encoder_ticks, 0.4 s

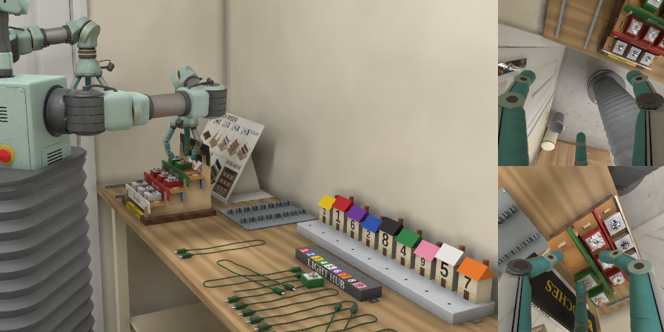R joints 89 41 -84 81 -129 117 112, 568 -277 195, -3 3 -100, 37 93 2, 63, tips 0 -39 146, 34 20 147, -34 20 147. L joints 111 7 -102 50 -108 119 -88, 613 70 340, 0 0 -100, 0 -100 0, 142, tips 0 82 147, 71 -41 147, -71 -41 147. Torso joints 442. Base. Camera -1372 -969 666, 94 23 -24, 24 -97 1
3062,2518,1094,2965,584,3379,3319,63,0,-39,146,34,20,147,-34,20,147,3315,2132,883,2622,819,3397,1046,142,0,82,147,71,-41,147,-71,-41,147,442,0,0,2048

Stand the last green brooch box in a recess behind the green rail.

3002,2730,1125,3235,592,3360,3400,63,0,-39,147,33,19,147,-34,20,147,3314,2131,883,2620,819,3397,1044,142,0,82,147,71,-41,147,-71,-41,147,442,0,0,2048
